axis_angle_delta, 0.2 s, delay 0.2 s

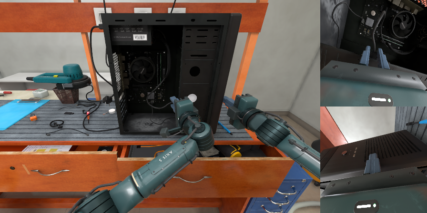R 644 -252 1106, 97 24 1, 1 0 -100, 0. L 637 -52 1097, 96 28 0, -4 13 99, 22. Base. Head 0 29. Camera 120 1 1360, 88 0 -48, 0 -100 0

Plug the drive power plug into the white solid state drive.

right position: 0.0 0.0 0.0; rotation: 0.27 -0.40 0.88 0.2; gripper: 0.4
left position: -0.1 -0.3 -0.1; rotation: -0.05 -0.03 -1.00 0.7; gripper: 0.0
base: 0.0 0.0 0.0
